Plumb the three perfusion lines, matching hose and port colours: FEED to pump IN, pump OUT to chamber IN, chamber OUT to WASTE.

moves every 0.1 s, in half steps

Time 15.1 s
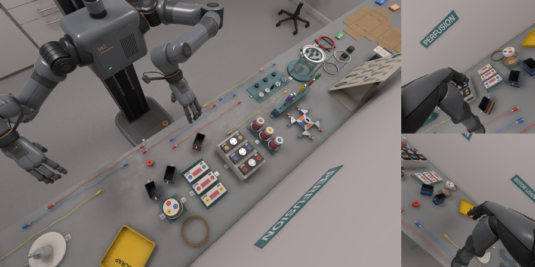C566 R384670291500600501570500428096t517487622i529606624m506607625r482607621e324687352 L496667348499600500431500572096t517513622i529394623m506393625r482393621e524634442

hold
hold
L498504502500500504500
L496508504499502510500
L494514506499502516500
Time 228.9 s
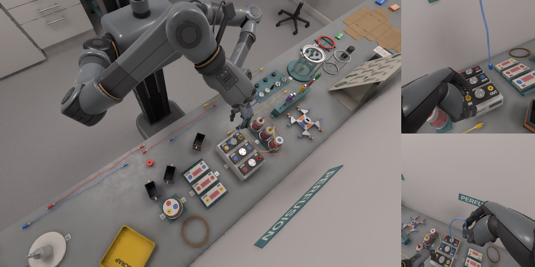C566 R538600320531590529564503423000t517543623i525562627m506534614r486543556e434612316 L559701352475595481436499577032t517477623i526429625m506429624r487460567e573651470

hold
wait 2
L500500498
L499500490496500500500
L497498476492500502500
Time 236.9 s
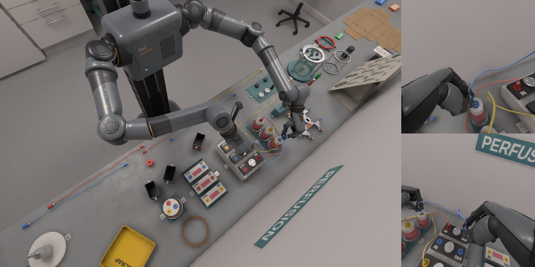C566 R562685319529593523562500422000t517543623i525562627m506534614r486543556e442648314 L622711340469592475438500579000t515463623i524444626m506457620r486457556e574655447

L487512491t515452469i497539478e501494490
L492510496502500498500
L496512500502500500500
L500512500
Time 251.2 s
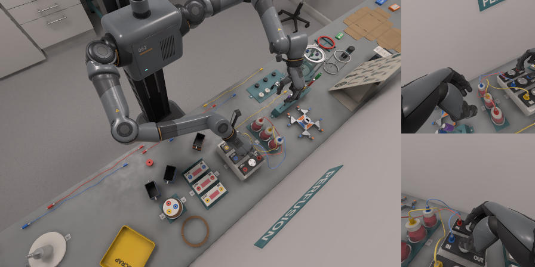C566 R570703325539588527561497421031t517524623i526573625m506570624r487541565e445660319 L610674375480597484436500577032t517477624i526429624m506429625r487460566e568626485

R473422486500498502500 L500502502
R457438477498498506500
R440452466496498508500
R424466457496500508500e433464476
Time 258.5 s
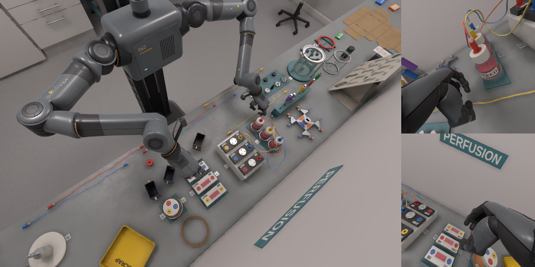C566 R510675293521596517564500423032t517522623i526572625m506571624r487541566e393632315 L601738390500600500414500550009t517471608i525436609m506456575r487460567e569650484

L500538502
L500542502
L500536502
L500526502
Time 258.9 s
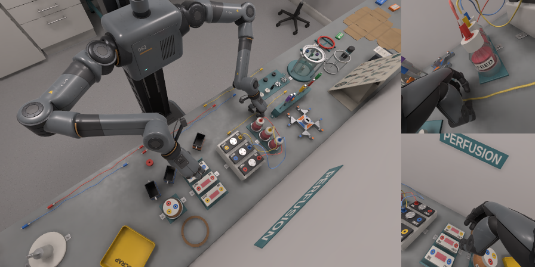C566 R510675293520596517564500423032t517522623i526572625m506571624r487541566e393632315 L601746390500600500414500550009t517471608i525436609m506456575r487460567e568656483

L500516500
L500510500
L498506500
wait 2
L500504500t500495500i500505500
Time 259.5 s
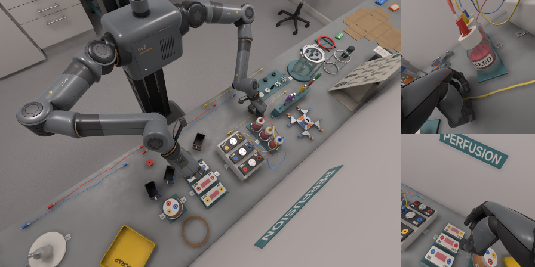C566 R510675293521596517564500423032t517522623i526572625m506571624r487541566e393632315 L602748390501600500413501550009t517471607i525436609m506456575r487460567e568658483

L500502500
hold
Li500505500
Lt500499500
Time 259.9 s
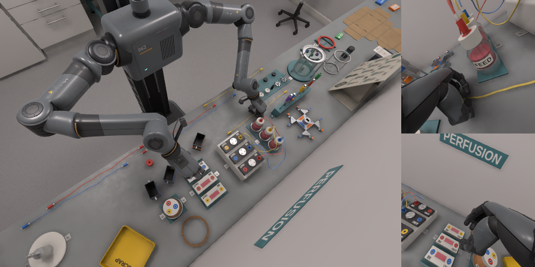C566 R510675293520596517564500423032t517522623i526572625m506571624r487541566e393632315 L602748390500600500413500550001t517467607i525442609m506456575r487460567e568657483

Lt500498500i500504500
Lt500497500i500504500
Lt500497500i500504500
R502500500 L500500502t500497501i500504501
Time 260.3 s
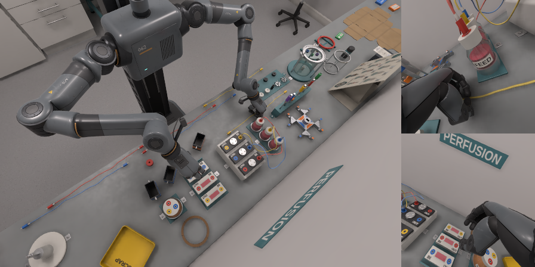C566 R510675293521596517564500423032t517522623i526572625m506571624r487541566e393632315 L602748390500600500414500550000t518464607i524447608m506456575r487460567e568657483

Lt500497501
L500498500t500496501i500504500
L500494500t500496500i500504499
L500488500t500495499
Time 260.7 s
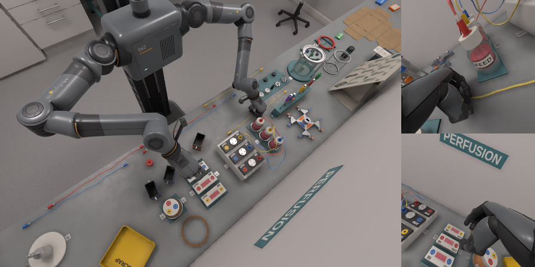C566 R510675293520596517564500423032t517522623i526572625m506571624r487541566e393632315 L601747391500600500413500550000t518461609i524449610m506456575r487460567e568657483

L500484500t500498499i500502498
L500480500t500496497i499504496m500500498r500500498
L500474500t501495497i500506496m500500497r500500497
R498500500 L500468498m500500497
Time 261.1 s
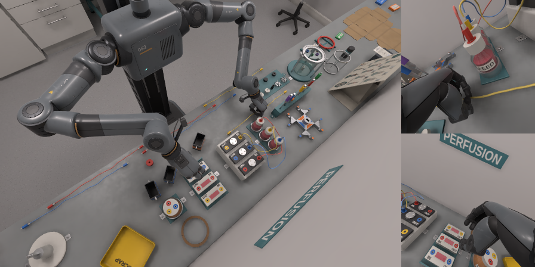C566 R510675293520596517564500423032t517522623i526572625m506571624r487541566e393632315 L601743391500600500413500550000t517461608i524449610m506456573r487460565e568654484

L500464498m500500497r500500497
L500476498m500500497r500500497
Lm500500497r500500497
Lm500500497r500500497
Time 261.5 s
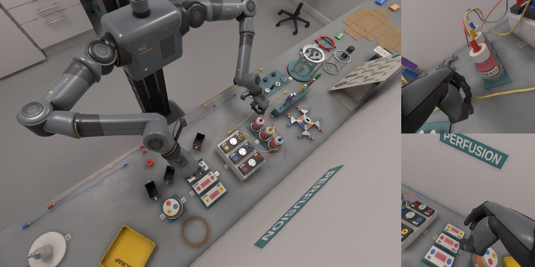C566 R510675293521596517564500423032t517522623i526572625m506571624r487541566e393632315 L602738390500600500414500550000t518461608i524449610m506456570r487460562e568651485

Lm500500497r500500497
Lm500500497r500499498
hold
R500500502 L498498502r500499499
R502502504 L500494502r500499499
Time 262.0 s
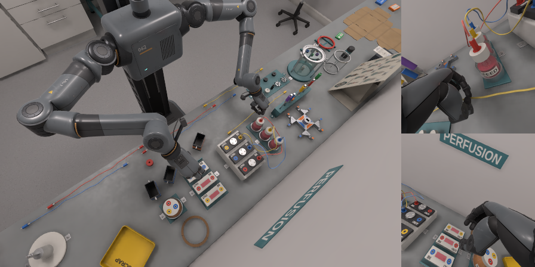C566 R510675293521596517564500423032t517522623i526572625m506571624r487541566e393632315 L601738390500600500414500550000t518461608i524449610m506456566r487459559e568651485

R504502508 L504486502
R507504512 L506478502e502476504
R511504517 L508466504
R513506521502500498500 L510454507m500499499
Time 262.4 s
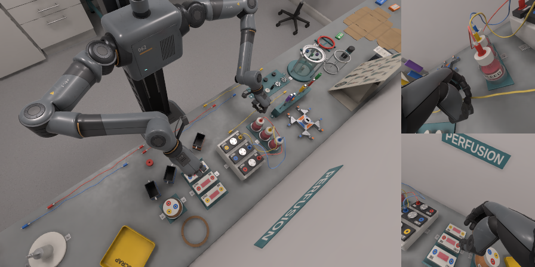C566 R512676295520596517564500423032t517522623i526572625m506571624r487541566e394633315 L602733391500600500414500550000t518461608i524449610m506456566r487458558e568647486

R513508525 L513440509
R514510529 L515428511
R514510533 L519418513
R514510537502500498500 L521408515
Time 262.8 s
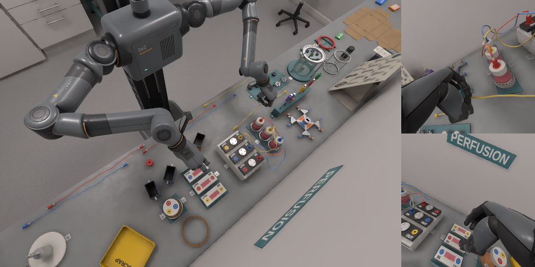C566 R515678302521596518564500423032t517522623i526572625m506571624r487541566e397635314 L606717393501600500414500550000t518461608i524449610m506455565r487458558e567636489

R512508537 L521404515
R508508539502500498500e506502498 L521400513
R506510538e504500498 L521400513
R506508536 L521400511
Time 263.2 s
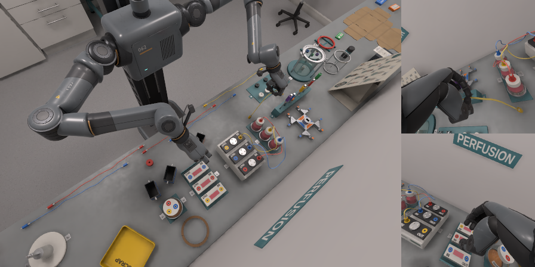C566 R517680310522596519564500423032t517522623i526572625m506571624r487541566e398636313 L611696396501600500414501551000t518461608i524449610m506455565r487458558e562623493

R504506534500500498500 L517400509
R502506530 L512400505
R501506522 L502402498
R501504518502500500500 L496402492
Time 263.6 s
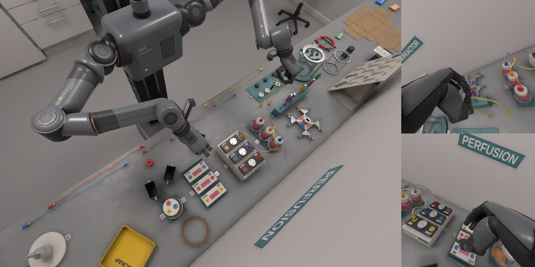C566 R518681317523595519564500423032t517522623i526572625m506571624r487541566e400638313 L613674397501600500414500551000t518461608i524449610m506455565r487458558e558616495

R501504512 L491402485
L483406477
L474410470
R500500500 L468414464500502500500e526510470
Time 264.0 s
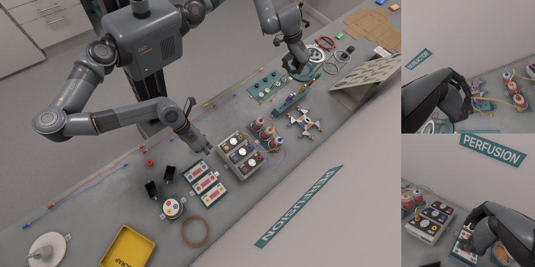C566 R518682318523595520564501423032t517522623i526572625m506571624r487541566e400638313 L609652393500600500414500551000t518461608i524449610m506455565r487458558e560616493

L460424458e532514460
L455436451502502500500e537518450
L451452445
L446462439500502500500
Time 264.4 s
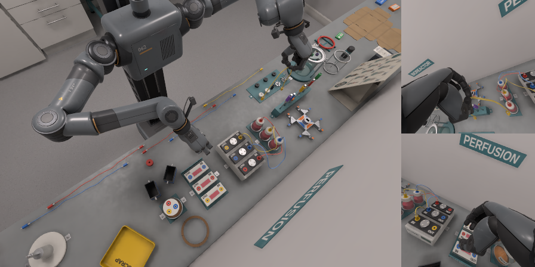C566 R518682318523595520564500423032t517522623i526572625m506571624r487541566e400638313 L599638383500600501415500552000t518461608i524449610m506455565r487458558e568620482

L440474434
L436486432500502500500
L434494430500504500500
L434498430e515504425
